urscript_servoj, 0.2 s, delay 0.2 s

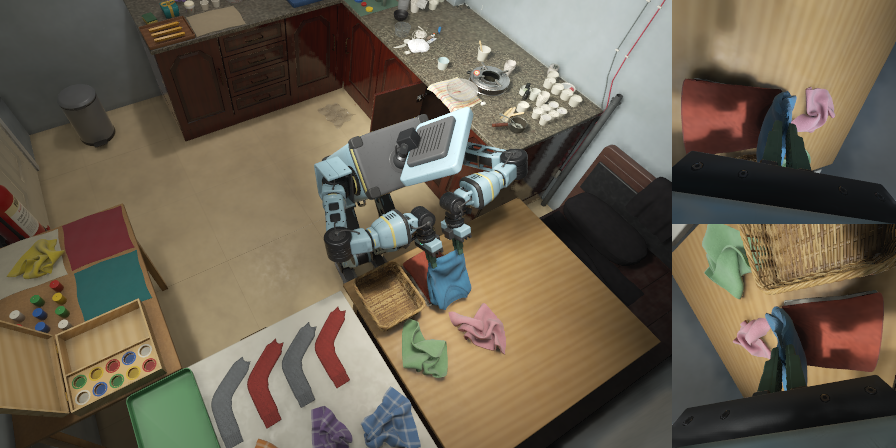R joints 141 28 -87 115 79 -86 -7, 523 -57 945, 49 10 -87, -87 -5 -49, 7. L joints 152 24 -98 114 84 -86 5, 517 66 948, 49 6 -87, 86 9 50, 7. Torso joints 275. Base. Camera 1058 -762 2361, -50 27 -83, 44 90 3
servoj([2.4673, 0.4922, -1.5201, 2.0056, 1.3726, -1.4993, -0.1142]) # right
rq_move(238) # right
servoj([2.6519, 0.4135, -1.7058, 1.9830, 1.4660, -1.5048, 0.0943]) # left
rq_move(239) # left
set_torso([0.275])
set_base([0.000, 0.000, 0.0000])

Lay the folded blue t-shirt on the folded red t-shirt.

servoj([2.4505, 0.5228, -1.5858, 2.2233, 1.2011, -1.4947, 0.0850]) # right
rq_move(242) # right
servoj([2.6416, 0.3840, -1.7542, 2.1759, 1.3173, -1.5259, 0.3288]) # left
